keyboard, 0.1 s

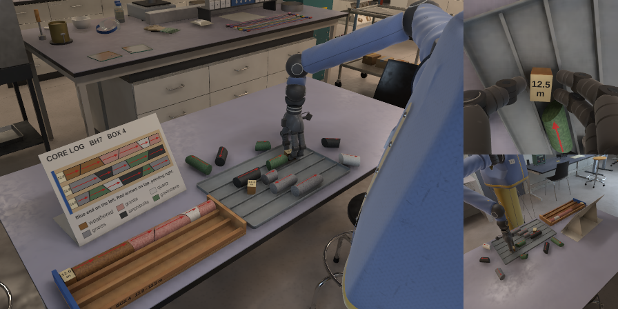R 243 816 1410, 0 100 0, 36 0 -93, 41, tips 0 -33 176, 15 31 178, -15 31 178. Base. Camera 857, 0 51 86, 100 0 0

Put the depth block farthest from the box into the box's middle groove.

> x1 thumb 0 3 0 index 0 -3 1 middle 0 -3 0
